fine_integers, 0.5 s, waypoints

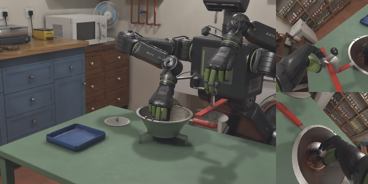R 465 33 63, -1 0 -100, 94 35 -1, 24, tips 15 27 124, 24 64 126, 6 67 125, -10 41 66, -21 39 59. L 466 229 234, 1 -3 -100, -99 -17 0, 15, tips 14 -32 124, 24 -61 126, 6 -62 126, -10 -43 56, -22 -42 51. Base. Camera 1407 837 531, -68 -68 -27, -71 70 2
46520,3269,6343,-17877,-25724,92,2407,1537,2658,12442,2394,6397,12578,648,6732,12496,-1016,4066,6627,-2097,3888,5944,46566,22938,23377,23858,-20097,431,1483,1428,-3152,12404,2420,-6057,12564,559,-6213,12560,-1035,-4280,5583,-2199,-4218,5091,0,0,0

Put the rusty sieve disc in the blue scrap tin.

46480,3209,5534,-17898,-25763,-7,820,1548,3509,12444,2396,5441,12561,646,5967,12498,-1018,4061,6634,-2060,3895,5952,46528,22926,23518,23871,-20112,421,119,1782,-5483,11522,2153,-4760,12072,550,-5087,12116,-976,-4143,5727,-2130,-4136,5157,94,-60,8
